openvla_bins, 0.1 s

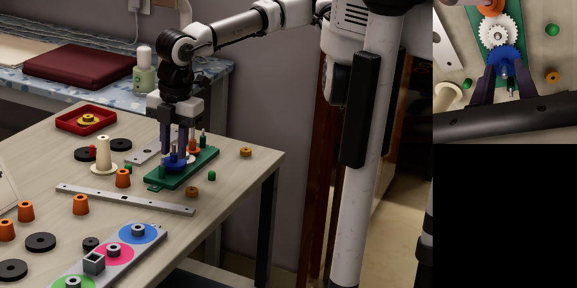R -89 13 1504, -5 90 42, 89 23 -40, 28. Base. Camera 716, 4 -90 -43

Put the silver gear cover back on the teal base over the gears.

128 118 126 128 128 127 119 128 128 128
